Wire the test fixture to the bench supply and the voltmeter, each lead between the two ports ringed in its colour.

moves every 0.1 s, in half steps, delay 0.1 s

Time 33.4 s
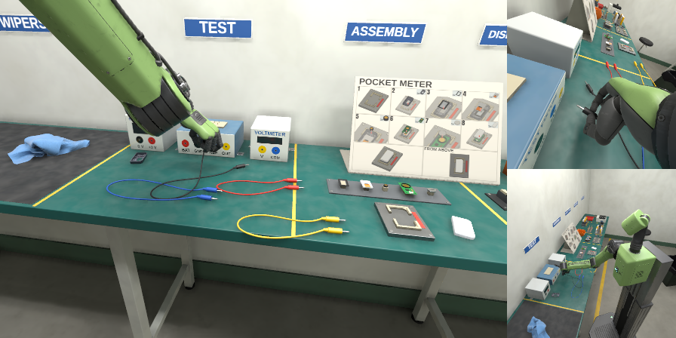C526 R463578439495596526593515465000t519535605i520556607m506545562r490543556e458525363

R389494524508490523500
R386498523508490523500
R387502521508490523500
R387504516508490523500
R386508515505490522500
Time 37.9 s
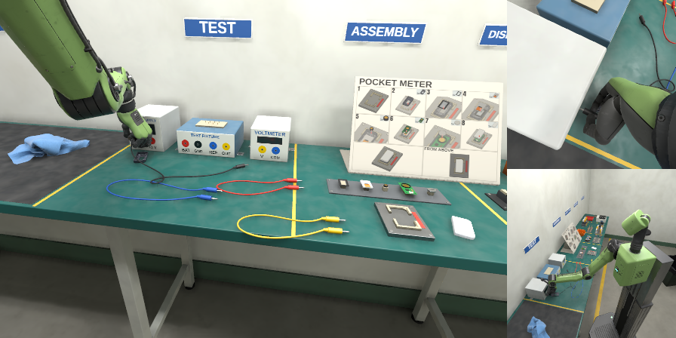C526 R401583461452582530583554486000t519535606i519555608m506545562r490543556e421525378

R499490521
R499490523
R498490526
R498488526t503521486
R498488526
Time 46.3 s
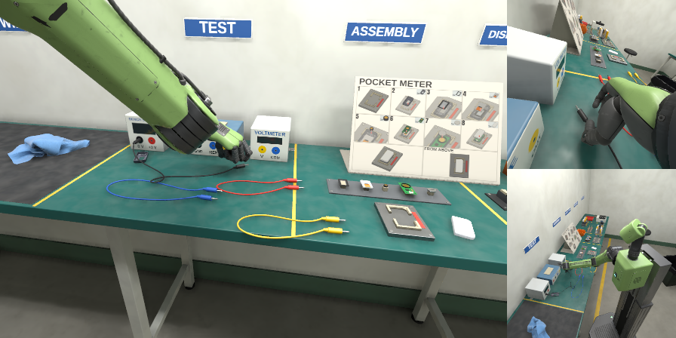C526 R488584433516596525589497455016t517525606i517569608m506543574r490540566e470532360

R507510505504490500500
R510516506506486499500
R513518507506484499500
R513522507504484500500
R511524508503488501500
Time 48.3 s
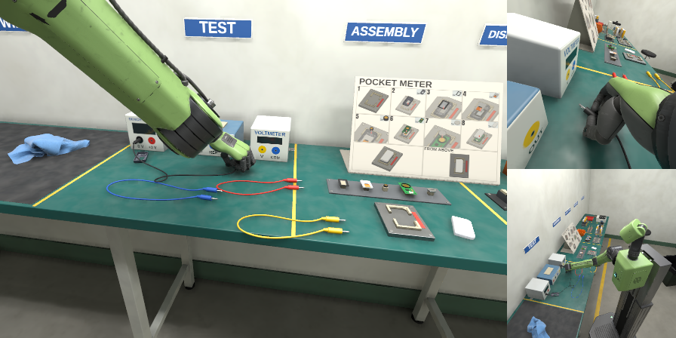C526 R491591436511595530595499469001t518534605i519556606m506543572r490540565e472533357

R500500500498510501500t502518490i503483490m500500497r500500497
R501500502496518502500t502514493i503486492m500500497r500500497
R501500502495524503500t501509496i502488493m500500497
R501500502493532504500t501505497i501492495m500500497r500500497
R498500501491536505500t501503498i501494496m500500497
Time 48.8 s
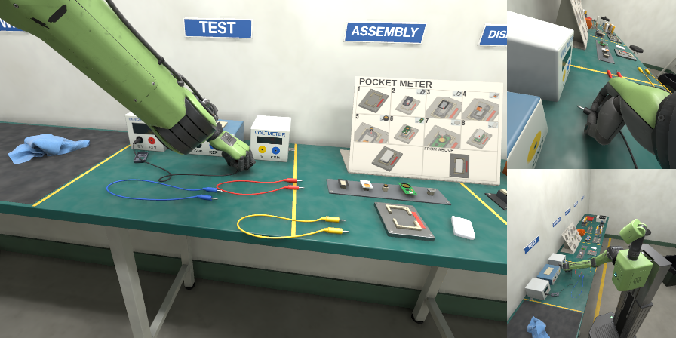C526 R491592436513596526589500455000t518536605i519556607m506544568r490541560e469533361

R498500501491534505500t500502499i500496498m500500497r500501497
R498500501491528505500t500501500i500498499m500500497
R497498499493520504500t500499500i500499499m500501498r500501499
R497498499495512503500m500501501
R499500498496506502500t500498500i500500499m500500503r500500502
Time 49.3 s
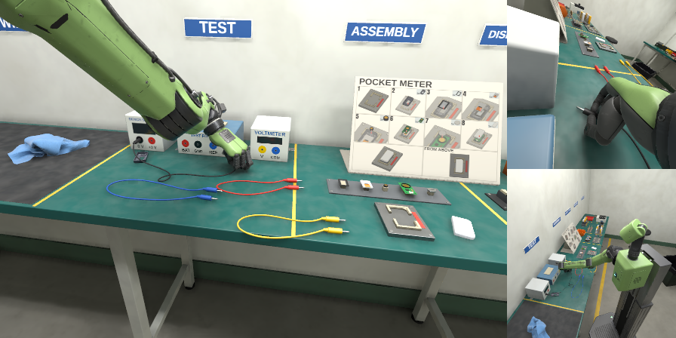C526 R491592436515598515575499434001t518534605i519557607m506544563r490542557e461531373

Rm500500504r500500503
Rt500500501i500499500m500500504r500499504
Rt500503500i500497500
Rt501508497i501493497m500500501r500500501
R500498500t502515492i503487492m500500499r500501499
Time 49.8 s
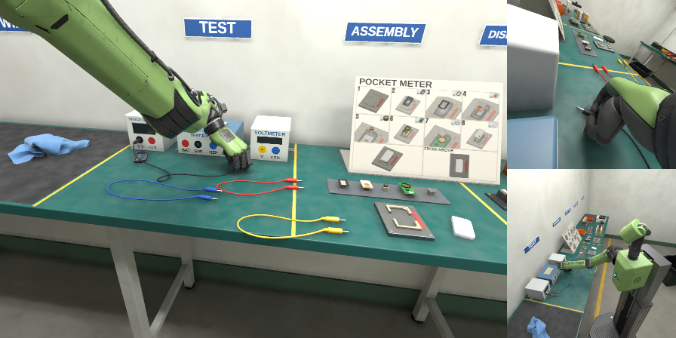C526 R491592436515598514574498433001t518534606i519556607m506544569r490541561e461530374

Rt503522486i505481486m500500497r500501498
Rt503522486i505479485r500501497
Rt502522486i505478484m500500497
Rm500500497r500501497
Ri505478483m500501498
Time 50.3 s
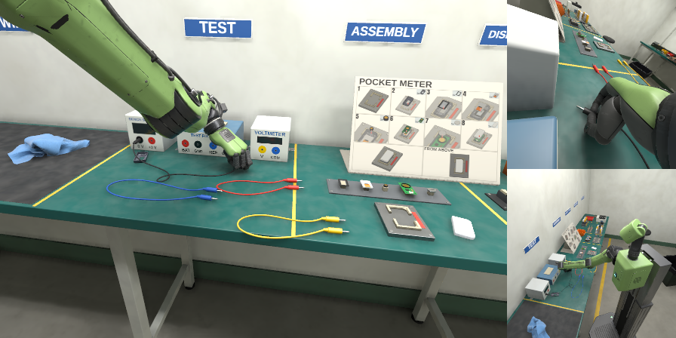C526 R491591436515598514574498433000t518537605i519556608m507544565r490542558e461530374

Ri505478482
hold
hold
R500496500
R500492500499500498500
R500486500
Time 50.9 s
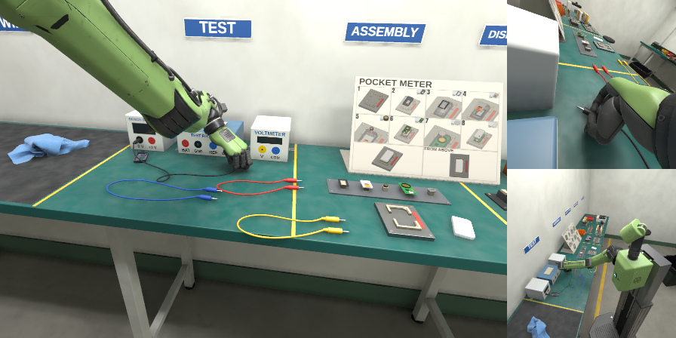C526 R491591436515598514574498433000t518537605i519556608m507545563r490543556e461530374

R500480500499500498500
R500476500499500498500
R500476500499500498500
R499480498499500498500
R499486498499500498500
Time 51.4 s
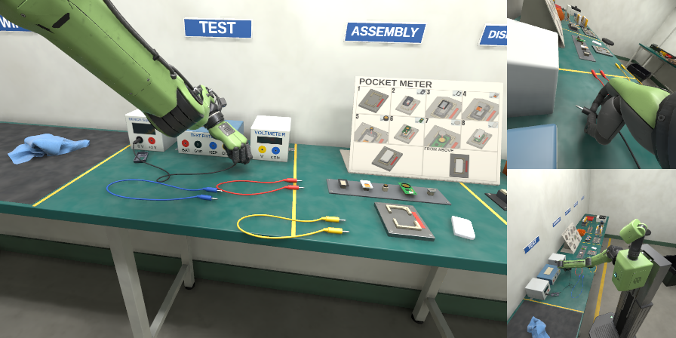C526 R491586436517598513574496433000t518537605i519556608m507545563r490543556e462529374

R499492498
Rt502521487i505477481m500500499
hold
hold
R491494505501496502500
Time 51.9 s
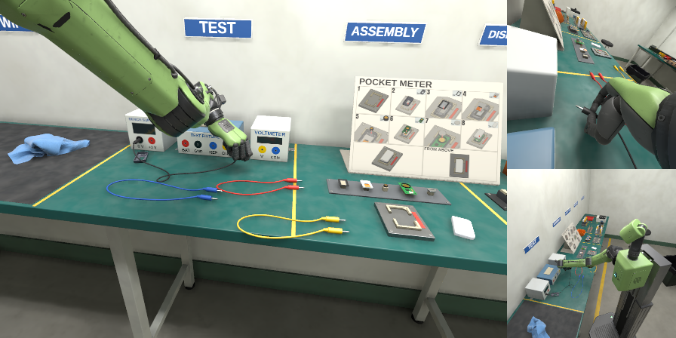C526 R491584436517598513574496433000t518537605i519556608m507545563r490543556e463529373

R480488508501490502500
R464478514504484503500
R448472516505476506500
R430472516506468508500
R415476515506464511500
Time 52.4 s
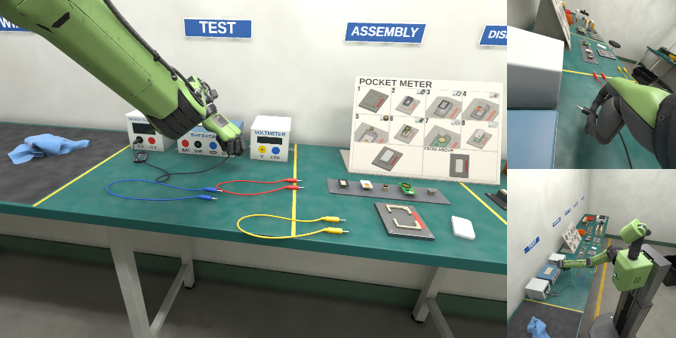C526 R484580438513598517581499442000t518536606i519556608m507545563r490543556e463530372

R409486507506462512500
R409498502506462512500
R412514496506466515500
R421520496503470514500
R437524501502476512500
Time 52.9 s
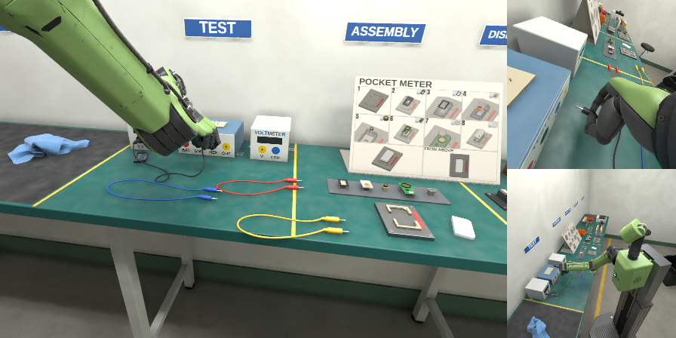C526 R462578440496597524595511471000t518536606i519556608m507545563r490543556e459537365

R455524505501484511500
R473518509501492506500
R488512511502496504500
Ri505477480
hold
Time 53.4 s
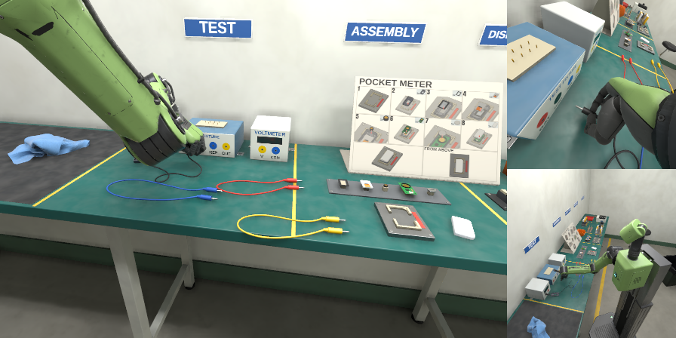C526 R451583441486596524597519484000t518536606i519556608m507545563r490543556e455540363

hold
R500500504
R501500511
R503500519501500502500
R503500523
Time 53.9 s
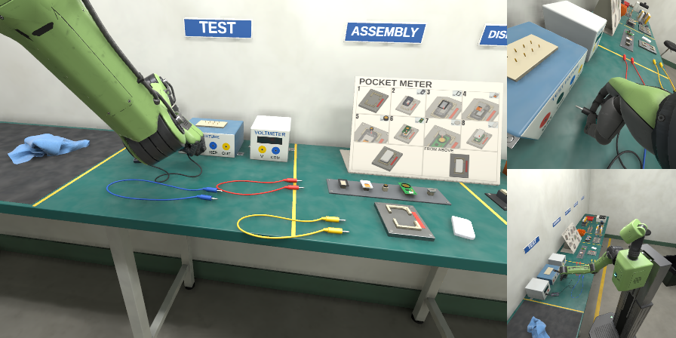C526 R451583442485596524597519484000t518536606i519556608m507545563r490543556e454539364

R503498528
R505500527503500501500
R503500523503502501500
R503500519
R501498515500500500500
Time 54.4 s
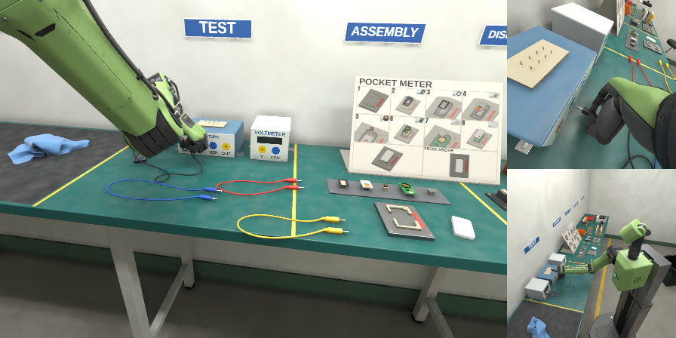C526 R452583449484595525597520484000t518536606i519556608m507545563r490543556e452538368

R504500512
R502498508500500500500
R499498507t502521487i505477479
hold
hold
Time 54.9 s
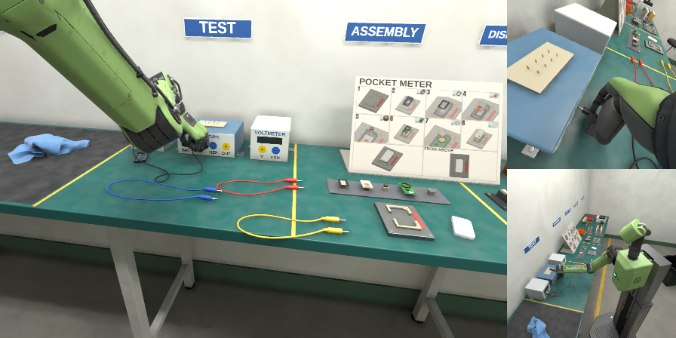C526 R453583451483595525596521483000t518536606i519556608m507545563r490543556e451537371

hold
R499498503
R499498507
R498498510
R498498514t503520488
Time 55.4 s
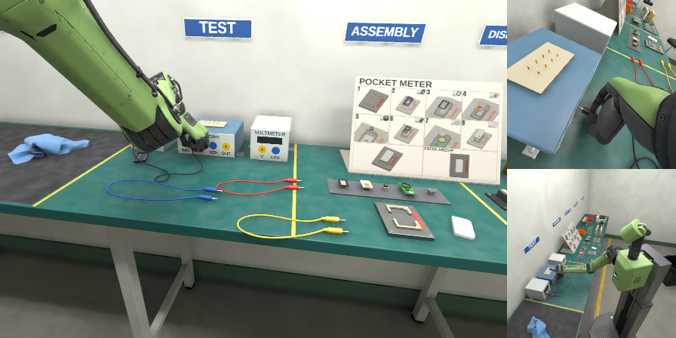C526 R453583452483595525596521483000t518536606i519556608m507545563r490543556e451537371

R498496517501500502500
R497496520
R496494522503498501500
R496496522503498501500
R494496523
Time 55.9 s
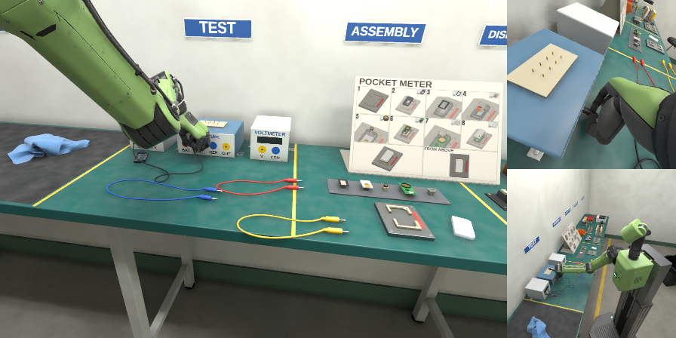C526 R453583454483595525596522483000t517537605i519556608m507545563r490543556e450536373

R493494522503498501500
R492494520t504521485i505478483
hold
hold
Rt503511494i503487493
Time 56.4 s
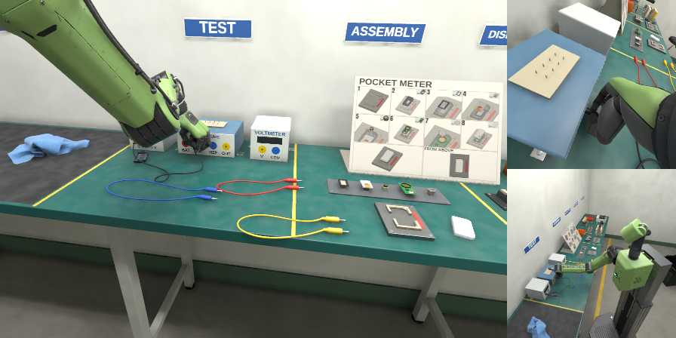C526 R453583455482595525596523483000t516538605i518558608m507545563r490543556e450535374

R492496515t500499500i500499500
R493496513t500498500i500500501
R497500508500500500500t500495502i500500499
R499502498t500494501i500500499
R499500494499500498500t500492501i500504498m500499503r500499502
R502494490t501493501i500505498m500499507r500499505
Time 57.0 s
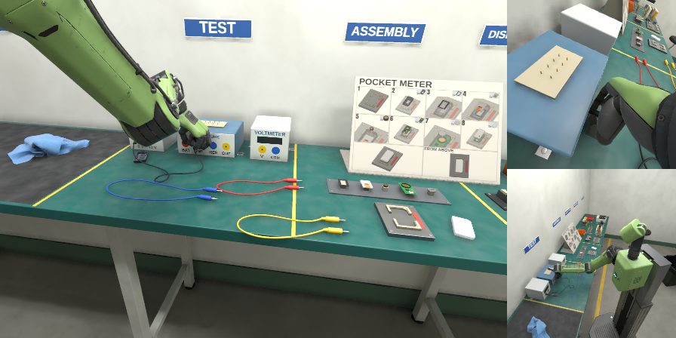C526 R452583456482595526596523483006t516533606i517564609m507545563r490543556e450535374

R504490487498500496500m500498507r500497506
R506480481498502496500t501498500m500499507r500498506
R503470476500502496500i500499501m500500505r500499505
R501462472499502494500
R499462471499500494500m500501502
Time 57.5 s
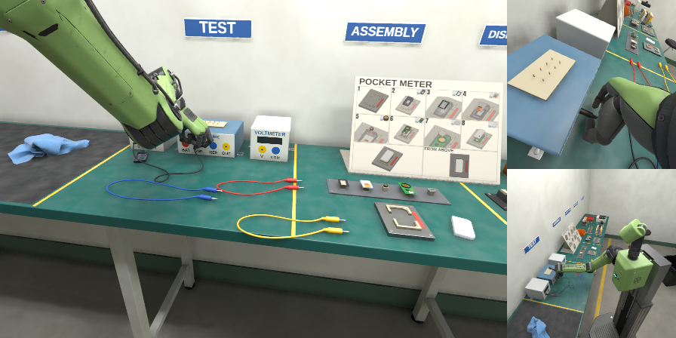C526 R453579452485595526596520482012t517528606i517568607m507543572r490540564e452536372

R498470474
R494480480
R497490490499500498500
hold
R500500500
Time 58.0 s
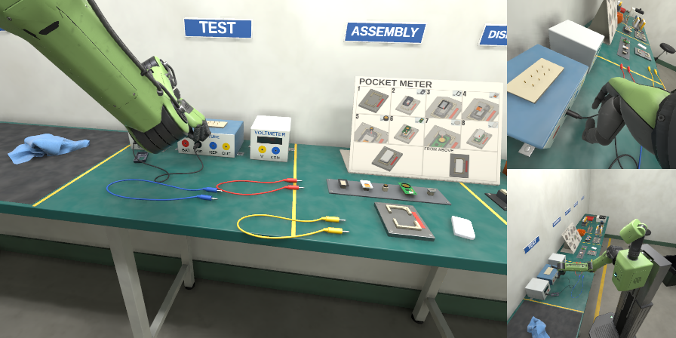C526 R453572447488596525597517482012t517528606i518567608m507544574r490540566e455536369

hold
B500500499
B500500489
B500500471
R502500499 B500500453
B500500445
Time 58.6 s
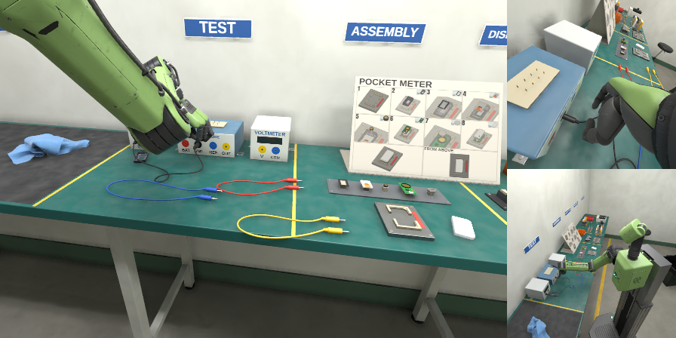C526 R458573445489596525596517479012t517528606i518567608m507544574r490540566e457536367

B500500449
B500500464
B500500484
R497498502
hold
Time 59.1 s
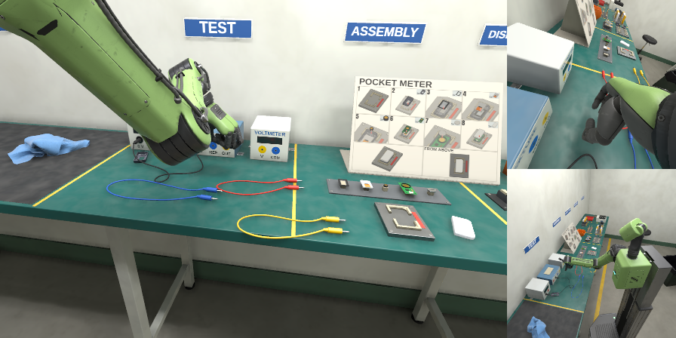C526 R479573433493596527592517465012t517528606i518567608m507544574r490540566e467536357

hold
hold
hold
R510498500499504498500
R524496499498510497500
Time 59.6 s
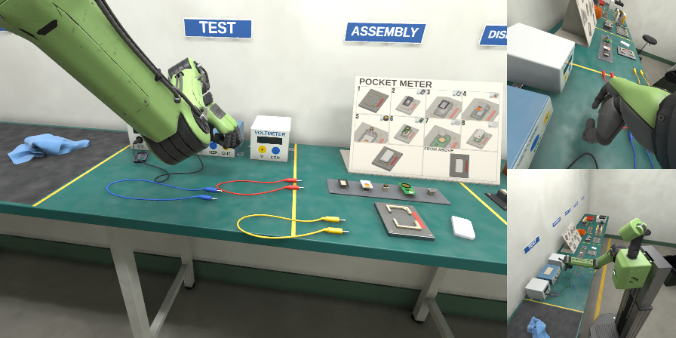C526 R478572433492596527592517465012t517528606i518567608m507544574r490540566e467536357

R546494497498518494500
R565496493495526491500
R583498487493536490500
R594500478491542489500
R595510470491544489500
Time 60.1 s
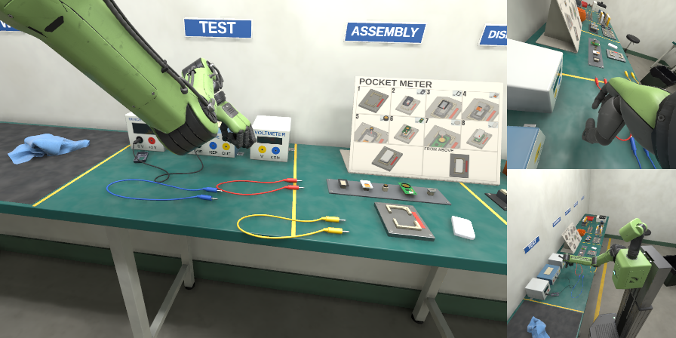C526 R494572432504597523583509445012t517528606i518567608m507544574r490540566e472530362

R593518461490544490500
R586528451490544490500
R578534447490542490500
R565538447491536492500
R552534453492528493500
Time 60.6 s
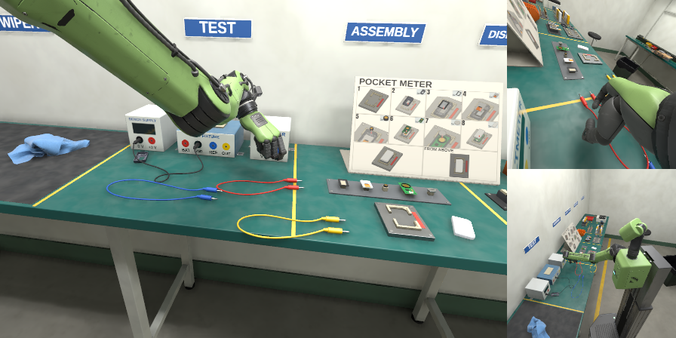C526 R515577422518598511559498419012t517528606i518567608m507544574r490540566e475525365

R532528463496520495500
R520518474498514497500
R509508485
hold
R499500498
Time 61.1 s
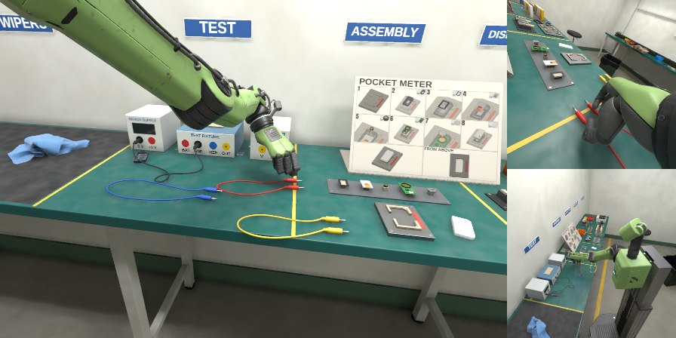C526 R524584413523597504545493411012t517528606i518567608m507544574r490540566e476523367

R499500498500500500500
R500500500t500498501i499502500
R501504502
R505508504503500500500t500498500
R508516507504500502500
R512520509505500504500
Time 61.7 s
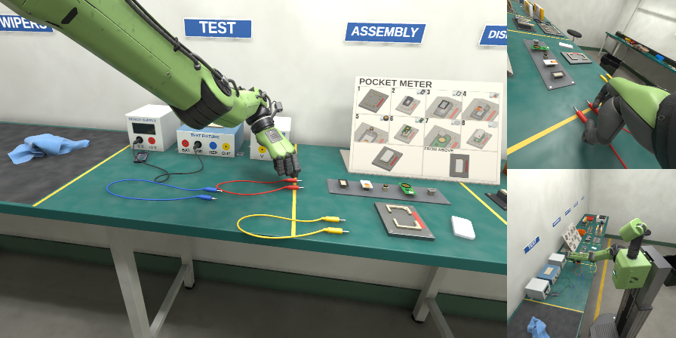C526 R525585413523597505545494411015t517526606i517568608m507544574r490540566e476523367

R510524507505500504500
R509524505505500504500
R505522504
R503516500502498503500
R500512500
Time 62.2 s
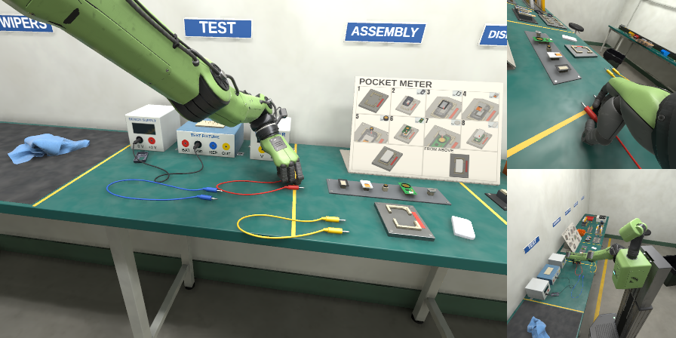C526 R527591415520598508545499411015t517525606i517568608m507544574r490540566e475521371

hold
R500506500
hold
hold
hold
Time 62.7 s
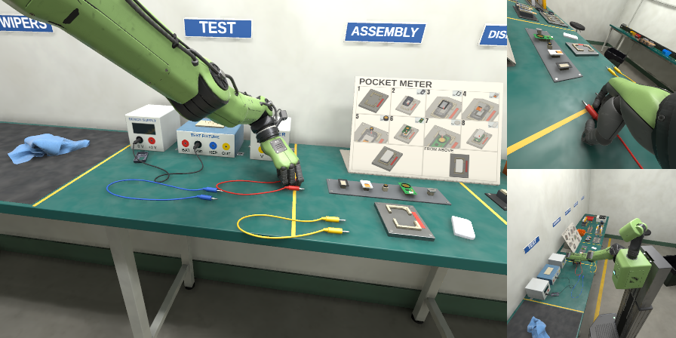C526 R527592415519598509545499411015t517525606i517568608m507544574r490540566e474521371

R498498501t501504501i501496500
R498496501i501495500
Rt501504500i501495500
Rt500503500i500495500
Ri500495500
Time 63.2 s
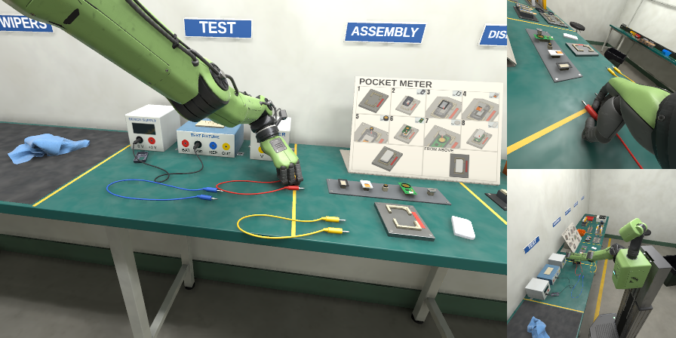C526 R527592415519598509545499411009t518529607i518563608m507544574r490540566e474521371

Rt500502500i501495500
Rt500503500i501495500
Rt500503500i501495500
Rt500503498i500496498
Rt501512493i502488492m500500498r500500498
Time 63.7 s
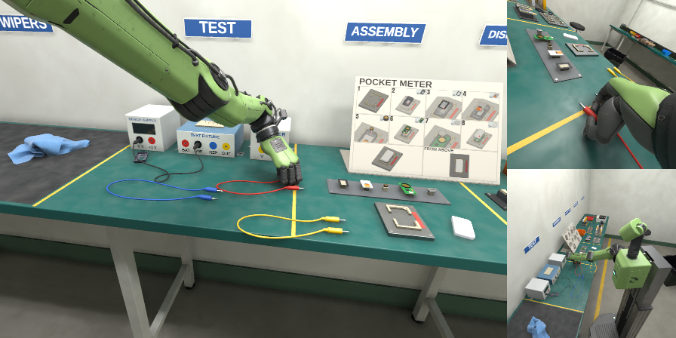C526 R527591415519598509545499411003t517533607i519557609m507544574r490540566e474521371

Rt503521487i504481485m500500497r500500497
Rt503522486i504481485m500500497
R500494500t503522486i505479484m500500497r500500497
R500488500499500498500i505478484m500500497r500500497
R495480504m500500497
